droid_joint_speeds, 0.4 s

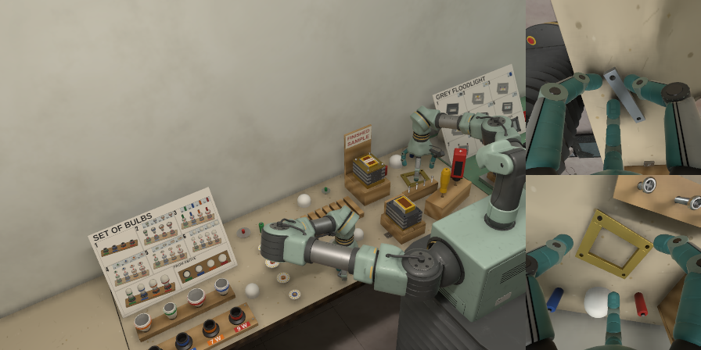R joints 88 31 -103 53 -110 92 98, 637 -306 56, 0 0 -100, 24 97 0, 101, tips 0 -58 147, 50 29 147, -50 29 147. L joints 92 44 -117 124 -127 81 84, 389 202 17, 0 0 -100, 91 41 0, 30, tips 0 23 147, 20 -12 147, -20 -12 147. Torso joints 344. Base. Camera -520 794 1344, 72 -28 -63, -44 -89 -12

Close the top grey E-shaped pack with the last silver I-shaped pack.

[0.00, -0.01, 0.00, -0.01, 0.00, 0.00, -0.01, 0.29, 0.000, 0.000, 0.000, 0.000, 0.000, 0.000, 0.000, 0.000, 0.000, 0.00, 0.01, 0.00, 0.00, 0.01, -0.02, -0.03, 0.79, 0.000, 0.000, 0.000, 0.000, 0.000, 0.000, 0.000, 0.000, 0.000, 0.000, 0.000, 0.000, 0.000]
